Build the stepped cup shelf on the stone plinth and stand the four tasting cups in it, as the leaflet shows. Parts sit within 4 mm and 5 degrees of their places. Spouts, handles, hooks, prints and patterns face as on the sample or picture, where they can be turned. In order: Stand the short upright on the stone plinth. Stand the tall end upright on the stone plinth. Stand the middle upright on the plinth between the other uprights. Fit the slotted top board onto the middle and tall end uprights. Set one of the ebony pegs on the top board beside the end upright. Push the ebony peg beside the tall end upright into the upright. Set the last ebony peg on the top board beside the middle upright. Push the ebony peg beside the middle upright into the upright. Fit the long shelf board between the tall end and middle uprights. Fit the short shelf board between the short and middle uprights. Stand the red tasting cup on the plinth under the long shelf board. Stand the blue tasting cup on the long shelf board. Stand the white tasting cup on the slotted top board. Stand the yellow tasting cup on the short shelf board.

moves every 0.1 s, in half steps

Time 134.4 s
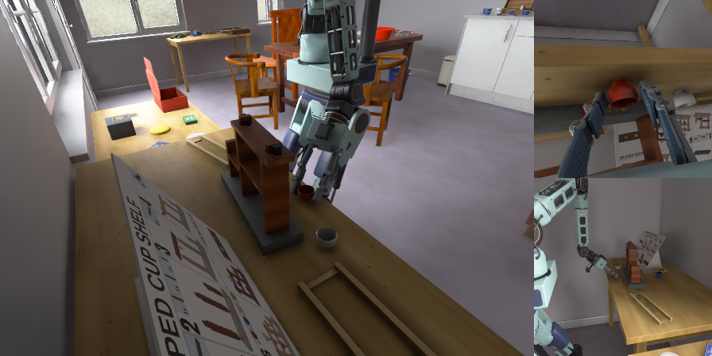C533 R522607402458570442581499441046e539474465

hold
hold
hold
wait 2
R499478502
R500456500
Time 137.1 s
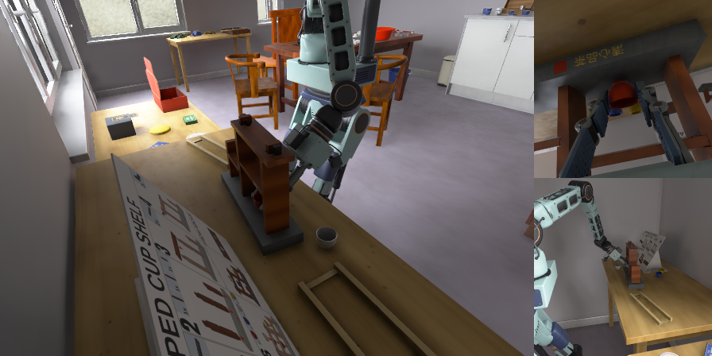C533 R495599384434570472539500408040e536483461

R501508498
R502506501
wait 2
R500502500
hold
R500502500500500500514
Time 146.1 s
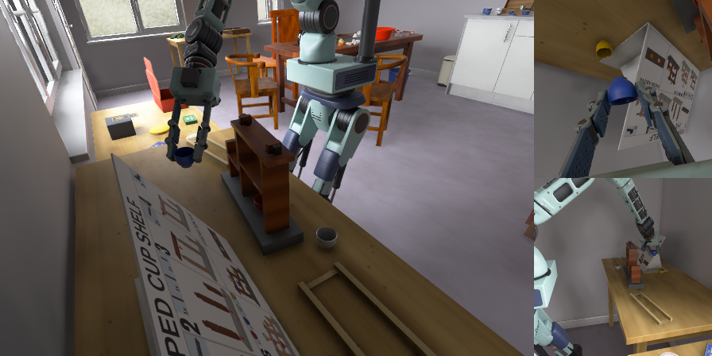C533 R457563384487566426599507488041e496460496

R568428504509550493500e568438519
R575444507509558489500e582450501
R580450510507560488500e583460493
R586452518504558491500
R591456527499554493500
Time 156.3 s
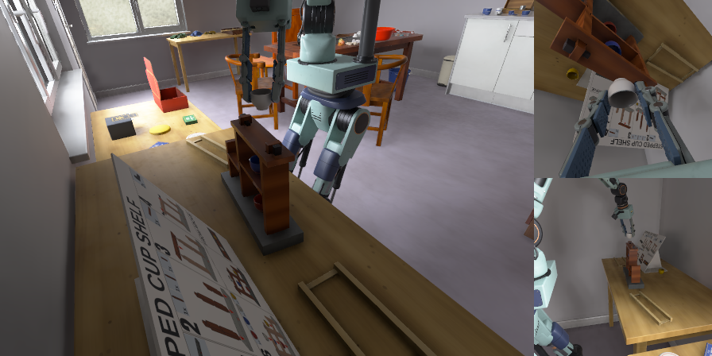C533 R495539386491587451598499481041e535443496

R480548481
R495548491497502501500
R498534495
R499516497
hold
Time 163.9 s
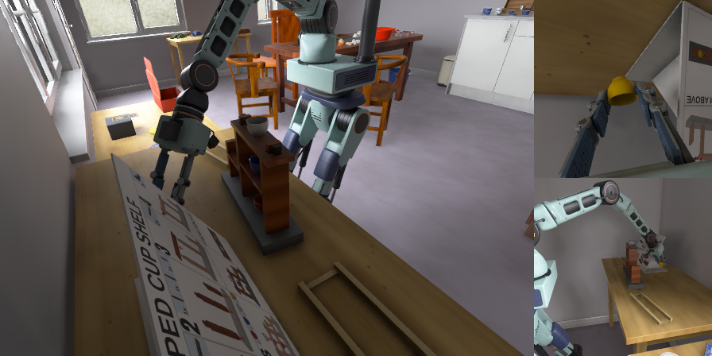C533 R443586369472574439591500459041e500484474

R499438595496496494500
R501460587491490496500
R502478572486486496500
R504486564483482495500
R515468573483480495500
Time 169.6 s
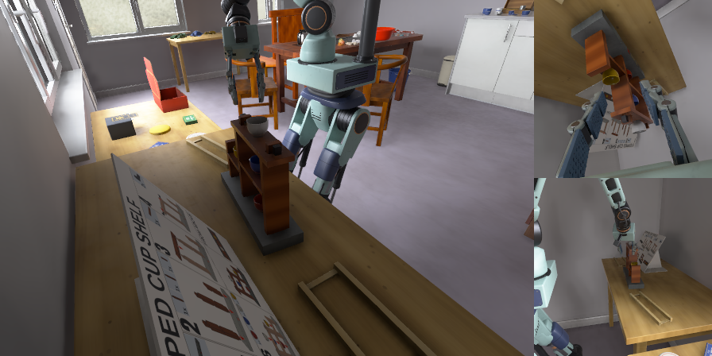C533 R485554439509574433599500514055e492448553

done
